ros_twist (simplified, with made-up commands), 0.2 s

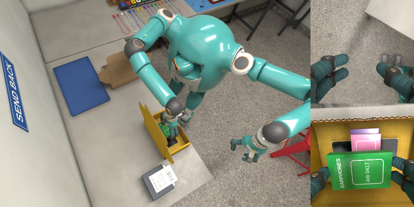R 454 100 93, 0 0 -100, 41 91 0, 86, tips 0 -54 146, 12 48 147, -12 48 147. L 393 433 191, 6 0 -100, -1 -100 0, 40, tips 0 29 145, 12 -28 147, -12 -28 146. Base. Camera 782 209 956, -41 -25 -88, -59 81 5

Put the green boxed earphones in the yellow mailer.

right_twist: {linear: {x: 0.016, y: 0.025, z: -0.131}, angular: {x: 0.00, y: 0.00, z: 0.00}}
right_gripper: {position: 0.071}
right_thumb: {thumb_x: 0.000, thumb_y: 0.000, thumb_z: 0.000}
right_index: {index_x: 0.000, index_y: 0.000, index_z: 0.000}
right_middle: {middle_x: 0.000, middle_y: 0.000, middle_z: 0.000}
left_twist: {linear: {x: 0.000, y: 0.000, z: 0.000}, angular: {x: 0.00, y: 0.00, z: 0.00}}
left_gripper: {position: 0.040}
left_thumb: {thumb_x: 0.000, thumb_y: 0.000, thumb_z: 0.000}
left_index: {index_x: 0.000, index_y: 0.000, index_z: 0.000}
left_middle: {middle_x: 0.000, middle_y: 0.000, middle_z: 0.000}
cmd_vel: {linear: {x: 0.000, y: 0.000}, angular: {z: 0.00}}
